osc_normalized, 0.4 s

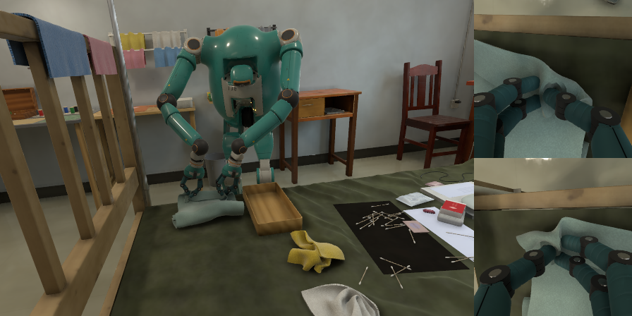R 411 -239 65, -5 -34 -94, -31 90 -31, 0, tips 0 -5 143, 12 16 144, -12 8 148. L 385 -75 55, -5 -34 -94, -32 90 -31, 0, tips 0 -2 140, 12 -22 146, -12 -18 147. Base. Camera 1486 151 597, -94 -14 -32, -12 99 -6

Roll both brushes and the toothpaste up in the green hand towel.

[-0.017, -0.005, -0.059, 0.000, 0.000, 0.000, 1.00, 0.000, 0.000, 0.000, 0.000, 0.000, 0.000, 0.000, 0.000, 0.000, -0.023, -0.004, -0.057, 0.000, 0.000, 0.000, 1.00, 0.000, 0.000, 0.000, 0.000, 0.000, 0.000, 0.000, 0.000, 0.000, 0.000, 0.000, 0.000]
